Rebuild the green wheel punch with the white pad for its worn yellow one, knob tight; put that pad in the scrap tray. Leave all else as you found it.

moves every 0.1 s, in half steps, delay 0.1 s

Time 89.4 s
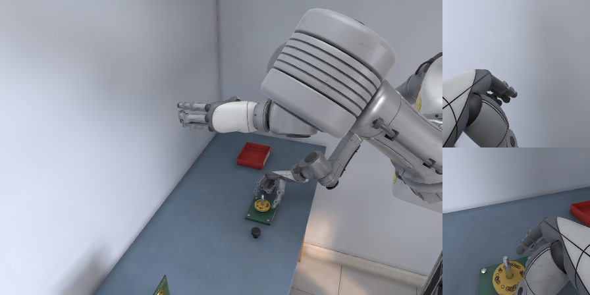C534 R534716485453578458437503577048t511507634i516595636m507547580r489544571e640656540 L490588432453525585588504547104t509510633i525388635m507387635r489387631e529530333

hold
hold
hold
R501498502
hold
hold
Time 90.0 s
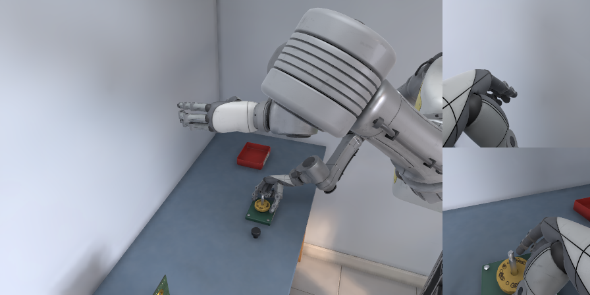C534 R533719484453578458437503577048t511507634i516595636m507547580r489544571e639658538 L490588432453524585588504547104t509510633i525388635m507387635r489387631e529530333

R502498503
hold
hold
R502500499t500498500i500501500
Rt500502500i500497500
Rt501503500
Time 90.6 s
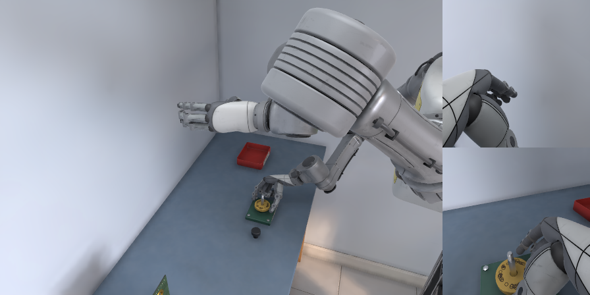C534 R533719485453578458437503577049t511506634i516595636m507547580r489544571e639657538 L490588432453524585588504547104t509510633i525388635m507387635r489387631e529530333

R503498500i500496500
Rt501503500i500496500
Rt501503500i500496500
Ri500496500
Rt500502500i500496500
Rt500502500i500496500
Ri500495500
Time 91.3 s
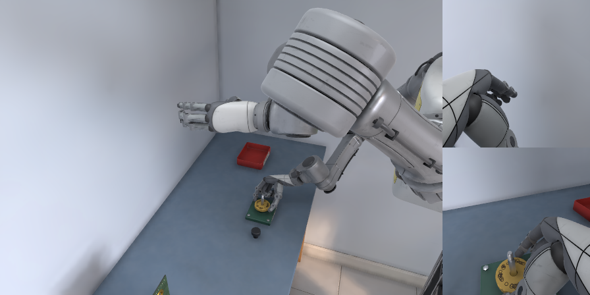C534 R533719485453578458437503577038t512512634i516586636m507547580r489544571e639658538 L490588432453524585588504547104t509510633i525388635m507387635r489387631e529530333

Rt500502500i500495500
Rt500502500i500499500
Rt500498500
Rt500502500i501495499
Rt500507499i501490498m500500497r500500497
Rt500509499i501488498
Rt500509499m500500497r500500497
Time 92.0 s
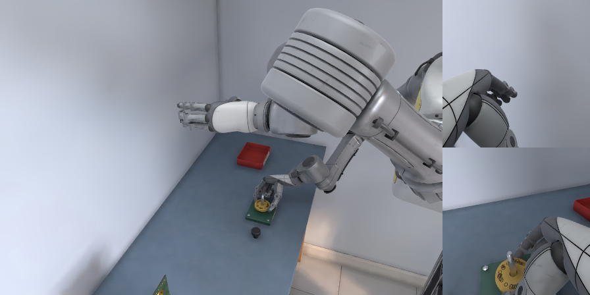C534 R533719485453578458437503577035t513514634i517583635m507547578r489544569e639658538 L490588432453525585588504547104t509510633i525388635m507387635r489387631e529530333

R503482498t500509499m500500497r500500497
R503458498t500509499m500500497r500500497
R503436500t500508500i501489499m500500497r500500497e490474526
R503426500t500508500m500500497r500501497e485466530
R500422510500502500500t500508500m500500497r500501497e488464530
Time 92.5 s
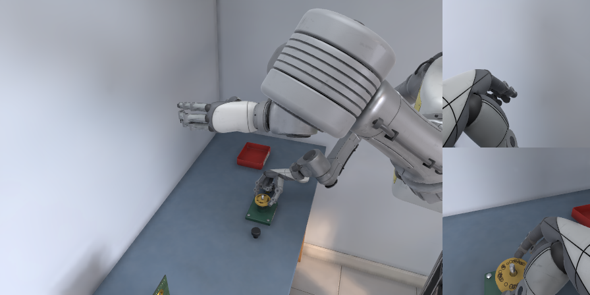C534 R533710485453578458437503577035t513514634i517583635m507548573r489544565e639655541 L490588432453524585588504547104t509510633i525388635m507387635r489387631e529530333

R501420527500506500500t500509499m500500497r500501497e493462531
R499442557500514500500t500510499m500500497e506464531
R495474585500520500500t500511499m500500497r500501498e517472525
R495502603500522500500t500510499m500501498e524478521
R495512611500520500500t500510499r500501499e527478522
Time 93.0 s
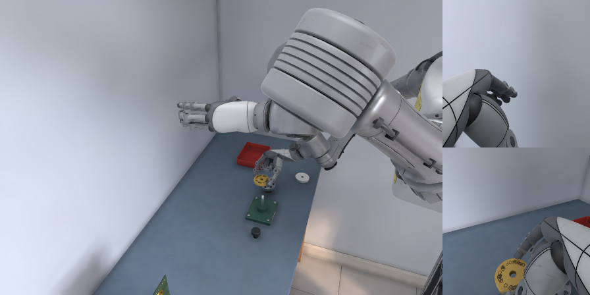C534 R532697498449578463445504584035t512513634i517581635m507548569r489546561e639646548 L490588432453524585588504547104t509510633i525388635m507387635r489387631e529530333

R495512613501518502500t500510499e526478520
R495512613501520502500t500510499e521478517
R495512613501520502500t500510499e517482515
R495510613500520500500t500510499e511484511
R495512613502518499500t500510499e509486511
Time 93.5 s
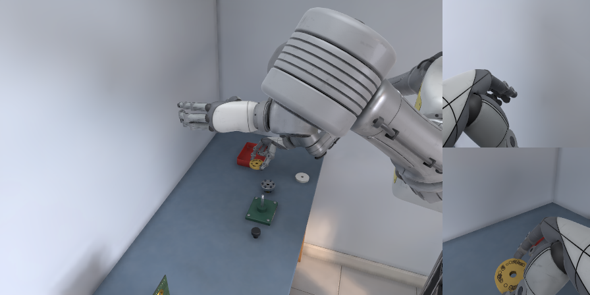C534 R529701528443578473460503592036t512513634i517581635m507548568r489546560e645641553 L490588432453525585588504547104t509510633i525388635m507387635r489387631e529530333

R494512612500518500500t500510499e502486509
R495512613501520502500t500510499e498490507
R495510613501520502500t500510499e492492503
R494518606502518499500t500510499e488500497
R496530595502518499500t500510499e481510492
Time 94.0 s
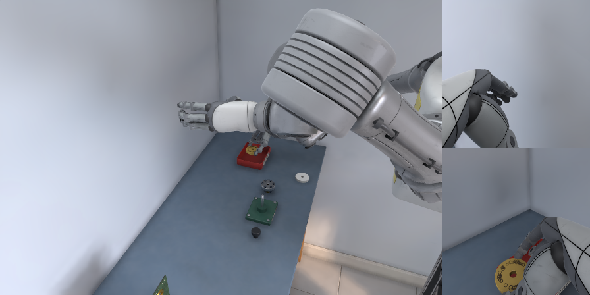C534 R527704558440578482475503597036t512513634i517581635m507548568r489546560e647637556 L490588432453525585588504547104t509510633i525388635m507387635r489387631e529530333

R499544567t500510499e480524485
R500552533501506502500t500510500e484532480
R501540507t500510500
R503520498t500510499
Rt500511499
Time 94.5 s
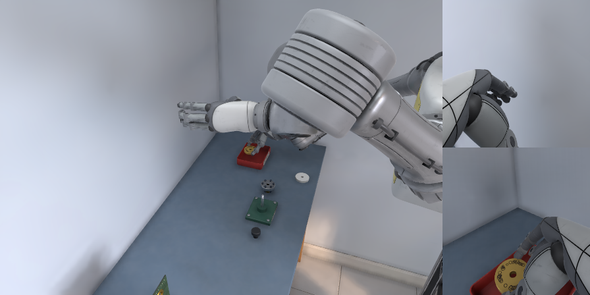C534 R526715570439578486482503598036t512513634i517581635m507549568r489546560e644642552 L490588432453525585588504547104t509510633i525388635m507387635r489387631e529530333

Rt500511499
Rt500510499
Rt500510499
Rt500510499
R500496497t500510499
Rt500510499
Rt500510499
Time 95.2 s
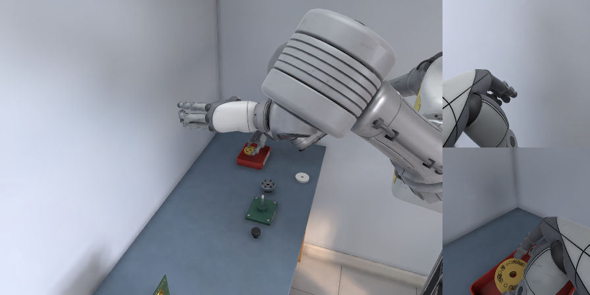C534 R526715570439578487482503598036t512513634i517581635m507549568r489546560e644643552 L490588432453525585588504547104t509510633i525388635m507387635r489387631e529530333

Rt500510499
Rt500510499
R502502499t500510499
R503514500t500510499
R502526503t500510499e494526479
R502530503t500510499e496536472
R502530499t500510499
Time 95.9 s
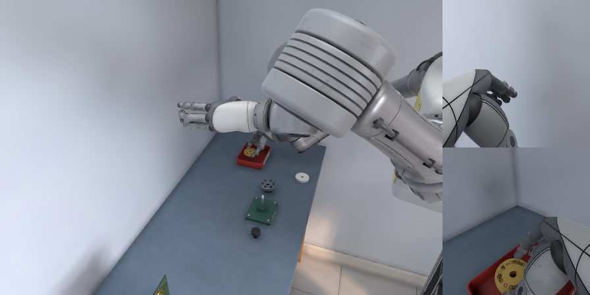C534 R526719570439578486482503598036t512513634i517581635m507549568r489546560e643645550 L490588432453525585588504547104t509510633i525388635m507387635r489387631e529530333

R503530498t500510500
R503526498t500510500
Rt500510499
R502504499t500511499
R502498499t500511499
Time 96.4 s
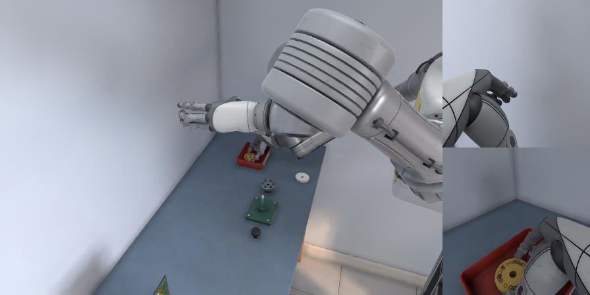C534 R527725570439578486482503598036t512513634i517581635m507549568r489546560e643651546 L490588432453525585588504547104t509510633i525388635m507387635r489387631e529530333

Rt500510499
hold
Rt500510499i500491499
Rt500505500i500496500
R502500499t500499500i501500500
Ri501500500
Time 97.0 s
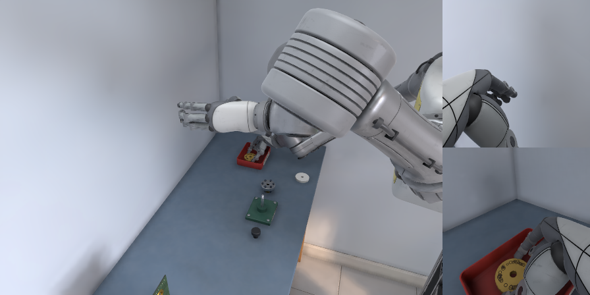C534 R527725570439578487482503598036t512513634i516582636m507549568r489546560e643651545 L490588432453525585588504547104t509510633i525388635m507387635r489387631e529530333

Rt500499500i500501500
R502496499t500499500
R502490499t500498500i500501500
R500472500t499494500i500505500m500500501r500499501
R500452500i500509500m500499506r500498505
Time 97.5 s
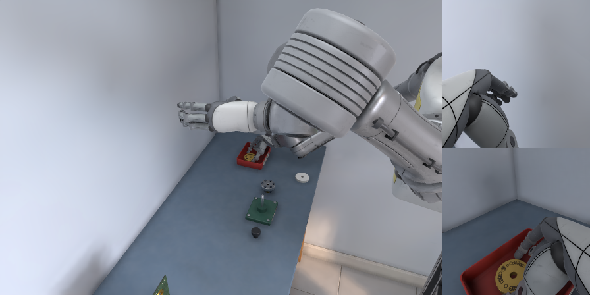C534 R527724570439578486482503598039t512511634i517584636m507549568r489546560e643651546 L490588432453525585588504547104t509510633i525388635m507387635r489387631e529530333

R509432493500504500500t500497500m500498508r500497507e513462530
R525420483502508499500m500498508r500498507e524458534
R548438467500512497500t501502500m500500506r500500506e538472523
R571472452499516498500r500500504e552498505
R586498441499520498500m500501502e558516490
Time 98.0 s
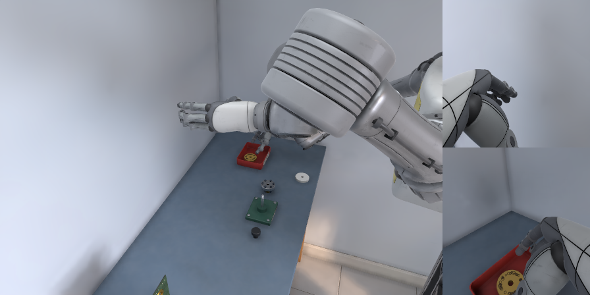C534 R533709566439578491489503599046t512508634i517593636m507547578r489543569e649643552 L490588432453524585588504547104t509510633i525388635m507387635r489387631e529530333

R589508435499518498500m500500501r500500501e565538472
R590508437500518497500e567544463
R592510436500518497500e569544459
R592510436500518500500e571548447
R592510436500516500500e569544446
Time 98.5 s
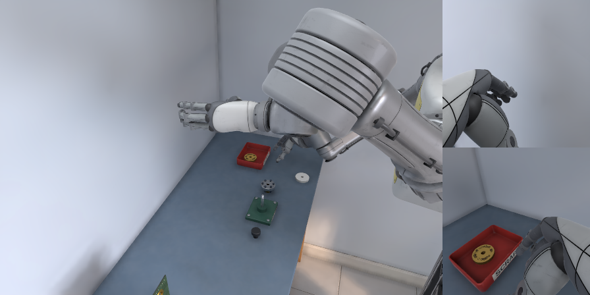C534 R556710551439579501505503600045t512508634i517593636m507547580r489543571e666650546 L490588432453524585588504547104t509510633i525388635m507387635r489387631e529530333

R592510436502516499500e571546435
R590510437500518497500e568544431
R583518440499518498500e559538433
R571530447500516500500e552540427
R543542464502510499500e531538433
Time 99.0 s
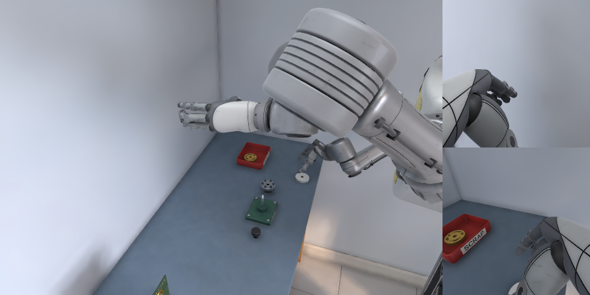C534 R578714536441580509520503598045t512508634i517593636m507547580r489543571e684661531 L490588432453524585588504547104t509510633i525388635m507387635r489387631e529530333

R509546483
R490532497500502500500
R491516502
hold
hold
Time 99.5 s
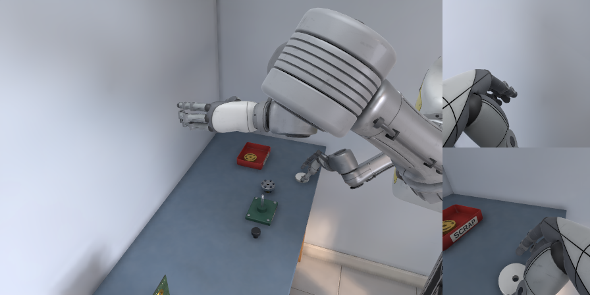C534 R579722533442580512523503597045t512508634i517593636m507547580r489543571e686667521 L490588432453525585588504547104t509510633i525388635m507387635r489387631e529530333

R504498499
hold
hold
R503500500
hold
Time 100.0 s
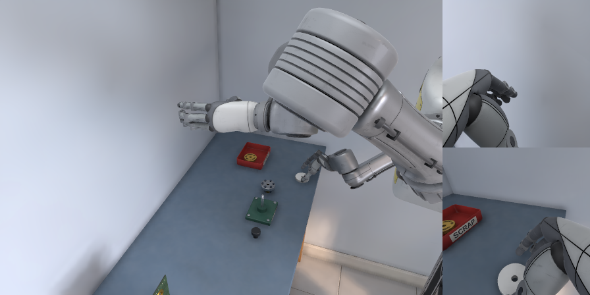C534 R580722533442580512523503597045t512508634i517593636m507547580r489543571e687667521 L490588432453524585588504547104t509510633i525388635m507387635r489387631e529530333

hold
hold
R502502499
R502506499
R502510499
R502510499
